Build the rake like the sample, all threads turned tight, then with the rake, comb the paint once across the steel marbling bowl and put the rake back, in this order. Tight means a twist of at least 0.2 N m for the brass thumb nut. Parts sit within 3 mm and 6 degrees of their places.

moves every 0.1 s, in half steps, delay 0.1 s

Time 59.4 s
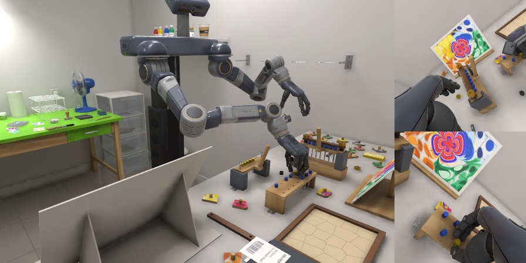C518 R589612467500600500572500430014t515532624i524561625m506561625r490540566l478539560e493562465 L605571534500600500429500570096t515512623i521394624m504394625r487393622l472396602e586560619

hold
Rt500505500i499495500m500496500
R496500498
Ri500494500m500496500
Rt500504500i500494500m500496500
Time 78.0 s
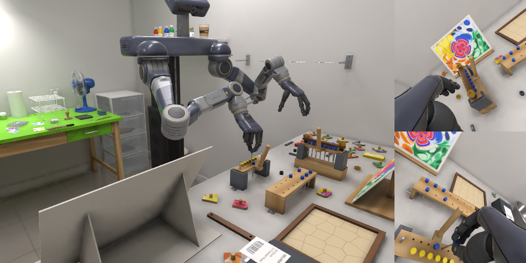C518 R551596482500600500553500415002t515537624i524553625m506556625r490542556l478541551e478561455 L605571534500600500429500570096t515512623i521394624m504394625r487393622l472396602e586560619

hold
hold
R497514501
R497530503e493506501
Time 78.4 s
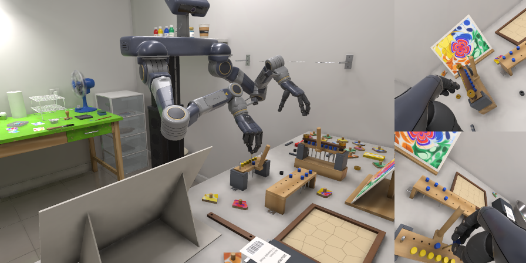C518 R551598482500600500553500415002t515537624i524553625m506556625r490542556l478541551e477562455 L605570534500600500429500570096t515512623i521394624m504394625r487393622l472396602e586560619

R497542503
R497546501
R497540501
R497530501
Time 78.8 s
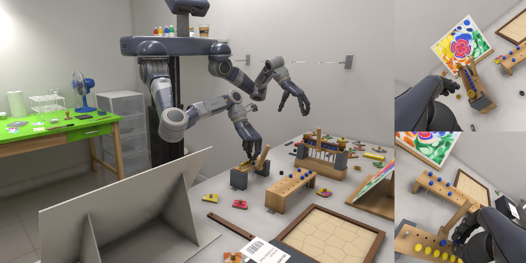C518 R550607483500600500553500415002t515537624i524553625m506556625r490542556l478541551e475565456 L605571534500600500429500570096t515512623i521394624m504394625r487393622l472396602e586560619

R497516501
hold
hold
R497498501t499508497i499497499
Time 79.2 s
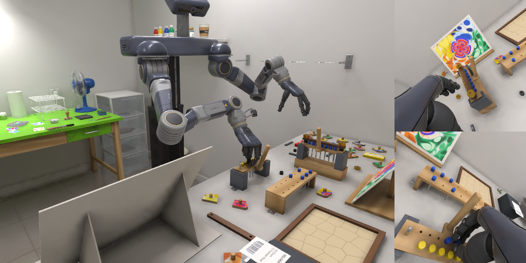C518 R550609483500600500553500415002t515538624i524554625m506556625r490542556l478541551e475566457 L605571534500600500429500570096t515512623i521394624m504394625r487393622l472396602e586560619

Rt499504499i500499500m500497499
R497496501t500499500i500501500m500501500
R497490501t500498500i500501500m500502500
R497482501t500497500i500503500m500503500
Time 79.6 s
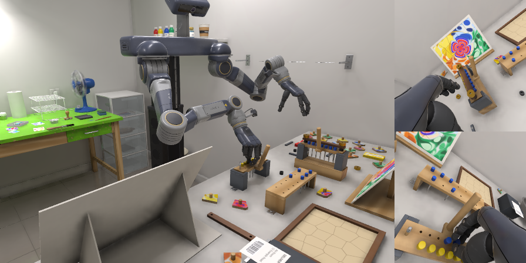C518 R550609483500600500553500415005t515536624i524555625m506557626r490542556l478541551e475566457 L605571534500600500429500570096t515512623i521394624m504394625r487393622l472396602e586560619

R497464501t500497500i500504500m500503500e510482492
R498444499e517474488
R501422498i500504500m500502500r500498502l500499502e523468488
R506410496r500498506l500499503e527462488
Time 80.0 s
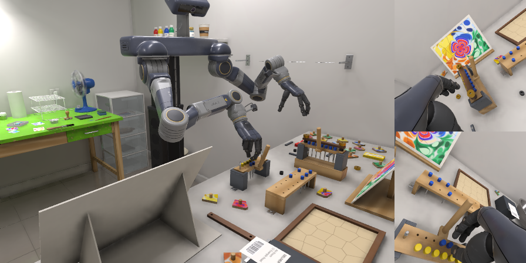C518 R551597483500600500553500415012t515533624i524559625m506561625r490542557l478541552e478561455 L605570534500600500429500570096t515512623i521394624m504394625r487393622l472396602e586560619

R529420480500498500500l501497504
R553440465500496500500t500499500l501499505
R571466451500494500500r500500502
R580488444500494500500r500500502l500500503e526472501
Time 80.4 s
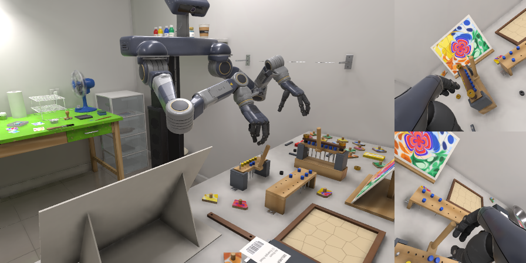C518 R561584476500600500555500417014t515533624i524561625m506561625r490540562l479539557e485553454 L605571534500600500429500570096t515512623i521394624m504394625r487393622l472396602e586560619

R584502441498494499500r500500502e527474503
R580514444499494497500r500500502l500500502e529482509
R567540454499494497500r500500502
R550566463r500500502
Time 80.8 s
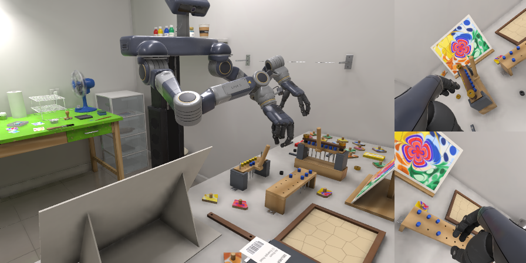C518 R577586465499600500558501419014t515532624i524561625m506561625r490540565l478539559e491549456 L605571534500600500429500570096t515512623i521394624m504394625r487393622l472396602e586560619

R528586477499498497500
R509590491e496534514
R498576499
R496558500
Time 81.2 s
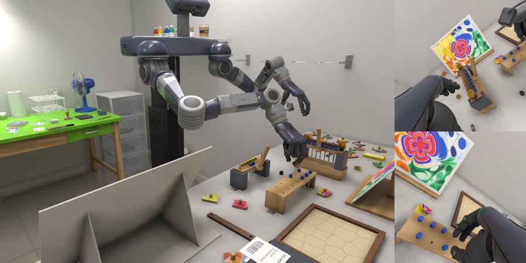C518 R583605461500600500559500420014t515532624i524561625m506561625r490540566l478539560e491556459 L605571534500600500429500570096t515512623i521394624m504394625r487393622l472396602e586560619

R495544502
R497532501
R498516499500500500500
hold
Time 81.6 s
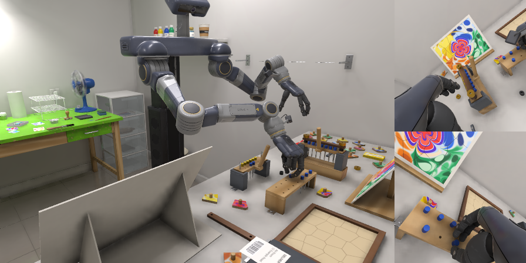C518 R583612461500600500560500420014t515532624i524561625m506561625r490540566l478539560e490559460 L605570534500600500429500570096t515512623i521394624m504394625r487393622l472396602e586560619

hold
Rt500503500i500496500m500495500
Rt500504500i500495500
Ri499495500m500494500
Rt500504500i499495500m500494500
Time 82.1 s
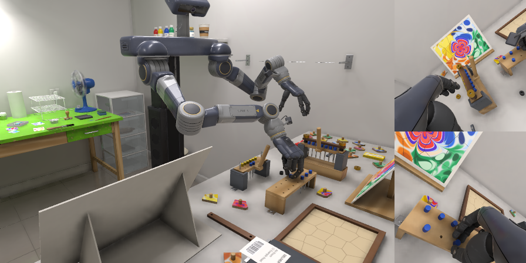C518 R583612461500600500560500420007t515535624i524556625m507557626r490540566l478539560e490559460 L605571534500600500429500570096t515512623i521394624m504394625r487393622l472396602e586560619

Rt500499500i500495500m500499499
Rt499500500m500498499
Rt500505498i500499499m499496498r500500499l500500499
Rt501511497i499499499m499494498r500500497l500500497
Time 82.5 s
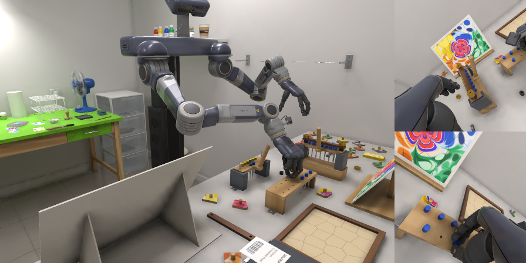C518 R583612461500600500560500420006t515534625i524553626m507556626r490540566l478539560e490559460 L605571534500600500429500570096t515512623i521394624m504394625r487393622l472396602e586560619

R497496501t501510497i499499499m500495498l501500497
R497480501i499498499r500500497
R497458501t500507498i499497499r500500497l501501498
R496436500l501500498e506470487
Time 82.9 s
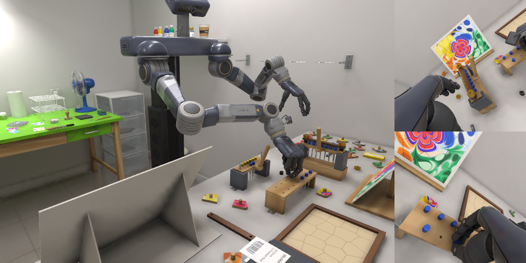C518 R583608461500600500560500420003t516536624i524554625m507555626r490540562l479540556e490558460 L605571534500600500429500570096t515512623i521394624m504394625r487393622l472396602e586560619

R496418500r500500497l500500498e509460484
R492406503r500500497l500500498e509460484
R483406508e503464484
R455430517m499494498r500501498l500501498e482480481
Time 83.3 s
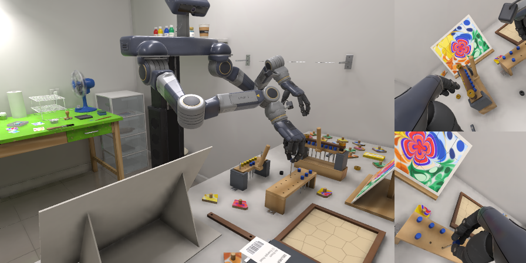C518 R582592462500600500560500420003t516536624i524554625m507555626r490540559l479540554e491549456 L605571534500600500429500570096t515512623i521394624m504394625r487393622l472396602e586560619

R424458527t500509497i499496498m499494497r500501498l500501498e462500478
R407482535t500510497m499493497e450514480
R404496538t500511497i499496498r500501499l500501499e448522483
R405502545l500501499e454524490
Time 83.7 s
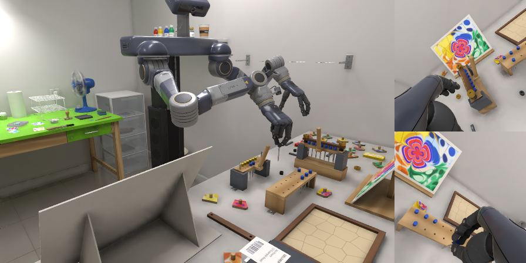C518 R564583469501600500560499420003t516537624i524553625m506555626r490541557l478541552e481551451 L605570534500600500429500570096t515512623i521394624m504394625r487393622l472396602e586560619

R412506550r499501499e460524495
R428520547r499501499e469524501
R447536535
R470544522t499508497m500494497r500501499
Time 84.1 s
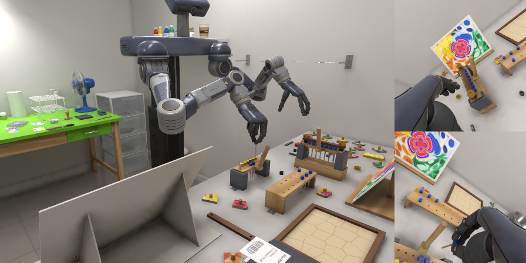C518 R548587478501600500560499420002t516537624i524554625m506555626r490542556l478542551e473557451 L605570534500600500429500570096t515512623i521394624m504394625r487393622l472396602e586560619

R490542508t499506497i499497499m500495497
R497526501t499507498r500501500
Rm500495498
R497500501i500498499
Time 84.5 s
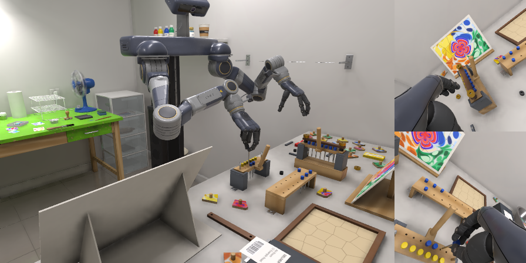C518 R547593479500600500560500420003t516536624i523553625m506555625r490543556l478542551e471560452 L605571533500600500429500570096t515512623i521394624m504394625r487393622l472396602e586560619

hold
R497500501
R496502500
R495504502
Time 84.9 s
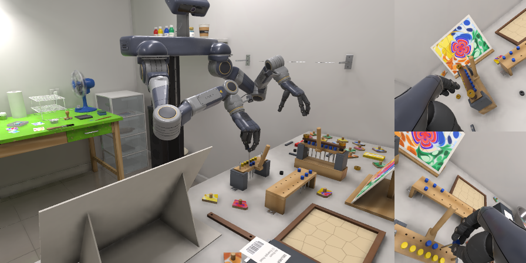C518 R547594479500600500560500420003t516537624i524554625m507556626r490543556l478542551e471560452 L605570534500600500429500570096t515512623i521394624m504394625r487393622l472396602e586560619

R495506502
R496510500
R498512499
R498510499
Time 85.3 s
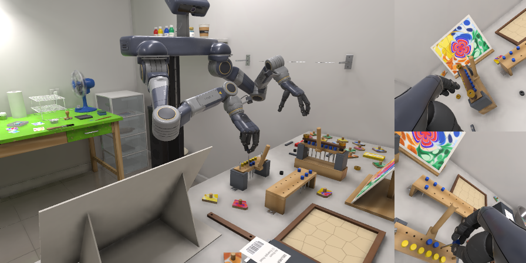C518 R547595479500600500560500420003t516537624i524554625m507555626r490543556l478542551e470561453 L605570534500600500429500570096t515512623i521394624m504394625r487393622l472396602e586560619

hold
Rt499509497m499494497
R499504502t499510496i499497499m499493496
Rt499511496
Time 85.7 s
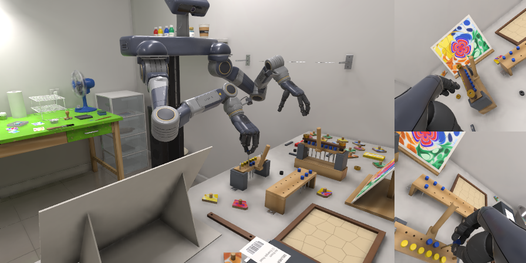C518 R547596479500600500559500420002t515537624i524553625m506555625r490543556l478542551e470561453 L605571534500600500429500570096t515512623i521394624m504394625r487393622l472396602e586560619

Rm500493497
R497494503t500510497
R497488503
R499488502t500508497m500493497
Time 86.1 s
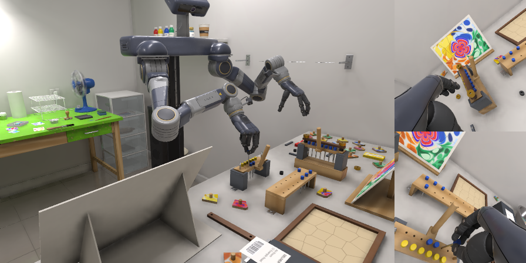C518 R547595479500600500560500420002t515537624i524554625m506555626r490543556l478542551e470561453 L605571534500600500429500570096t515512623i521394624m504394625r487393622l472396602e586560619

Rt499506498i499498500m500494498
hold
Rt499507498
R496500498
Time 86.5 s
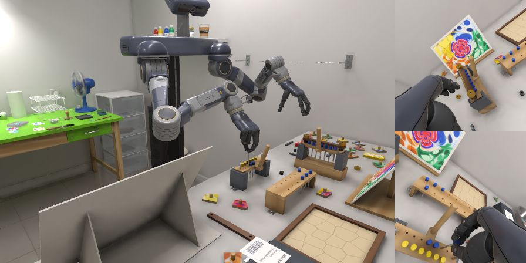C518 R547594479500600500560500420003t515536624i524554625m507555626r490543556l478542551e471561453 L605570534500600500429500570096t515512623i521394624m504394625r487393622l472396602e586560619

R495500496e496494494
R497500492
R496502494
R496504498
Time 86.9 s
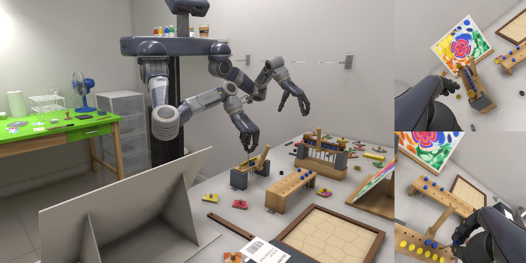C518 R546595478500600500560500420003t515536624i524554625m507555626r490543556l478542551e470560452 L605570534500600500429500570096t515512623i521394624m504394625r487393622l472396602e586560619

R497506501
R497506501
R497508501
R498508499
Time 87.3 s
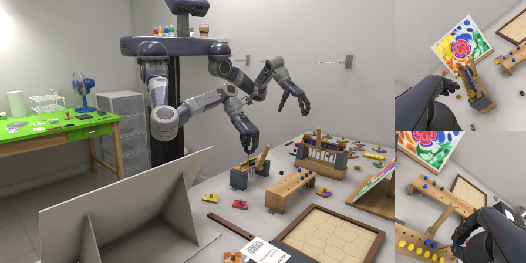C518 R546596478500600500560500420003t515536624i524554625m507555626r490543556l478542551e469561452 L605570534500600500429500570096t515512623i521394624m504394625r487393622l472396602e586560619

R498504499
hold
hold
R499512506
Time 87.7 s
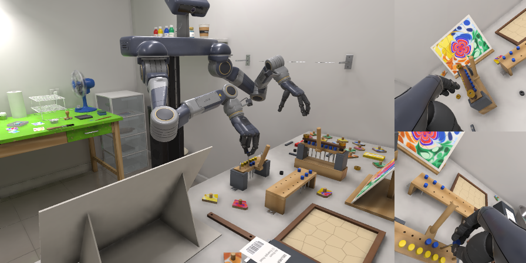C518 R546597478500600500560500420003t515536624i524554625m507555626r490543556l478542551e469561452 L605570534500600500429500570096t515512623i521394624m504394625r487393622l472396602e586560619

R502528510
R502542510
R501546507e494514508
R498540505e493510506
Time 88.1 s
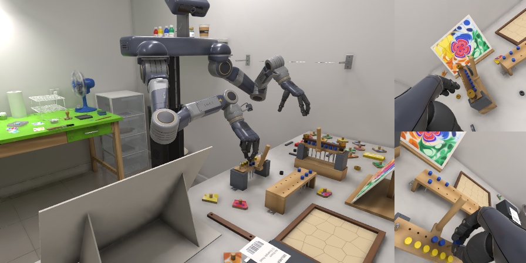C518 R547605480500600500560500420004t515536624i524554625m507555626r490543556l478542551e469565454 L605570534500600500429500570096t515512623i521394624m504394625r487393622l472396602e586560619

R497530503
R499516502
Rt500509497m499494497
Rt501510497i499497499m499493497
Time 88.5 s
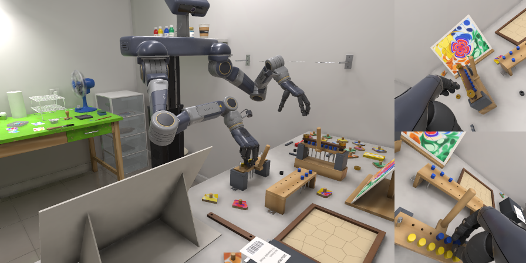C518 R547609480500600500559500420003t515536624i524554625m507555626r490543556l478542551e468566455 L605570533500600500429500570096t515512623i521394624m504394625r487393622l472396602e586560619

R497500503t501511496i499496498m499492496
Rt501510497m499493496
Rt500505498i500498499m500497498
R498496504t500499500i500500501m501500500
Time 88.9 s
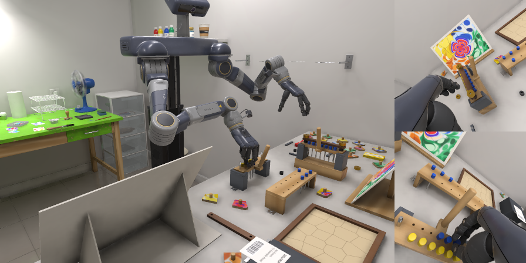C518 R547609480500600500560500420003t515537624i524554625m506555626r490543556l478542551e468566455 L605571533500600500429500570096t515512623i521394624m504394625r487393622l472396602e586560619

R499492502t500498500i500502500m500502500
R497486501t500496500i500503500m500502500
R497472501t500495500i500504499m500503500
R498452499m500503500
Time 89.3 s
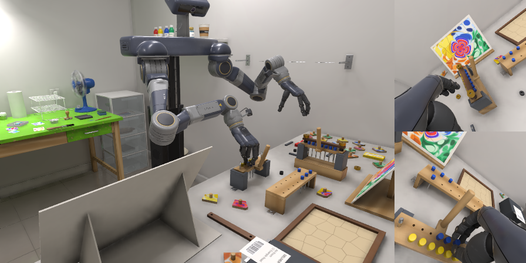C518 R547606480500600500560500420009t515533624i524557625m506558626r490543556l478542551e468565454 L605570534500600500429500570096t515512623i521394624m504394625r487393622l472396602e586560619

R501430498t500499500i500504500m500504500r500499502l500499502e521472488
R501412498r500497504l501498503e529460485
R520414489r500498506l501498505e538458489
R546430475m500500499r500499504l500499503e545458494
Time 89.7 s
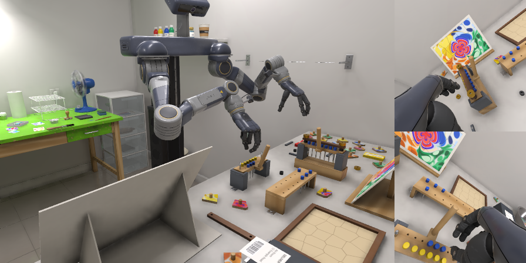C518 R551587478500600500560500420014t515532624i524561625m506562626r490540561l479540555e474558452 L605570534500600500429500570096t515512623i521394624m504394625r487393622l472396602e586560619

R569456463e547464499
R583482458t500500501r500500502l500500502e546470505
R590496455r500500502e548476511
R591500453r500500502e550478516
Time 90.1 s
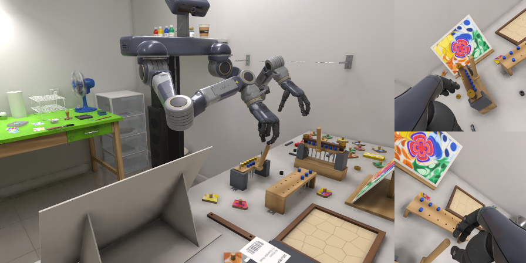C518 R567584470499600500560501420014t515532625i524561625m506561625r490540563l478539557e485551453 L606571534500600500429500570096t515512623i521394624m504394625r487393622l472396602e586560619

R589502453r500500502l501500502e549476518
R589506454r500500502
R578528458
R564558465l500500501
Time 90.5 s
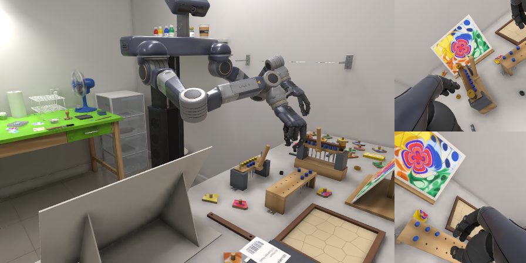C518 R588588460499600501560501420014t515532625i524561625m506561625r490541566l479539559e496547458 L606571534500600500429500570096t515512623i521394624m504394625r487393622l472396602e586560619

R539580476
R514590489e505530518
R499582497
R496564498
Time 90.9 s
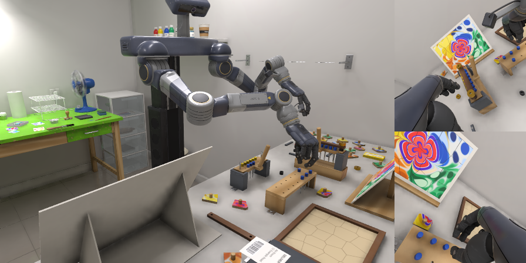C518 R592604458500600500560500420014t515532625i524561625m506562625r490541566l478539560e498552462 L606571534500600500429500570096t515512623i521394624m504394625r487393622l472396602e586560619

R496548498
R497536501
R497522501
hold
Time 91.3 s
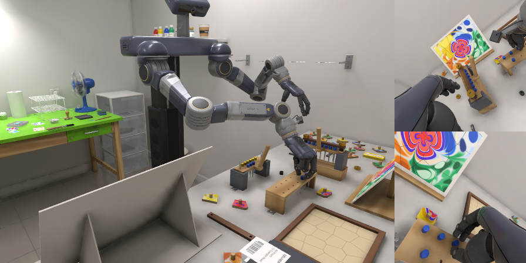C518 R592612458500600500560500420014t515532625i524561625m506562625r490541566l478539560e498556464 L606571534500600500429500570096t515512623i521394624m504394625r487393622l472396602e586560619

R496500500
hold
Rt500502500i500499500
Rt500506500i500495500m500496500
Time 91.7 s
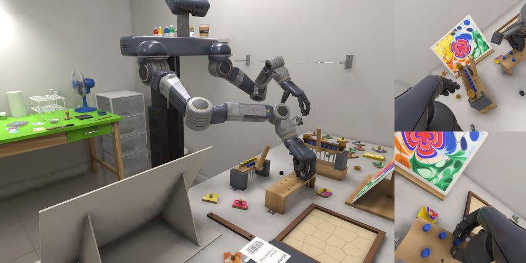C518 R592612458500600500560500420014t515533625i524561625m506562625r490541566l478539560e498556464 L605571534500600500429500570096t515512623i521394624m504394625r487393622l472396602e586560619

hold
Rt500506500i500495500m500496500
Ri500495500
Rt500501499i500494500m500501500
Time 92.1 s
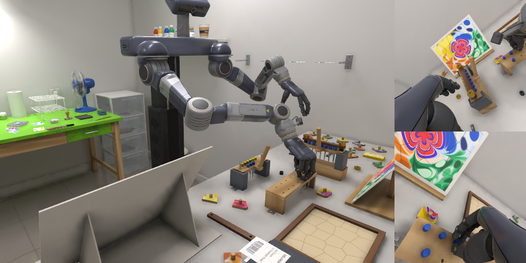C518 R592612458500600500560500420005t515537625i524556626m506558625r490541566l478539560e498556464 L605571534500600500429500570096t515512623i521394624m504394625r487393622l472396602e586560619

Rt500506498i499498499m500498499
Rt501510496i498498498m500495498r500500498l501500498
Rt501512496i498498498m500493498r500500497
R498488499t501509497m500494498l501500497
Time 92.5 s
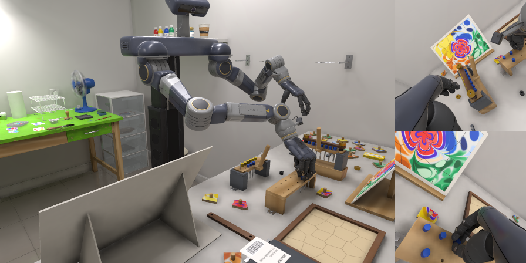C518 R592612458500600500560500420003t515539624i523555625m507559626r490541564l479539558e498556464 L606571534500600500429500570096t515512623i521394624m504394625r487393622l472396602e586560619

R497468501r500500497
R497444501r500500497l501500498
R497424501m499494497l500500498e506468487
R493412501r500500497l500500498e506458483
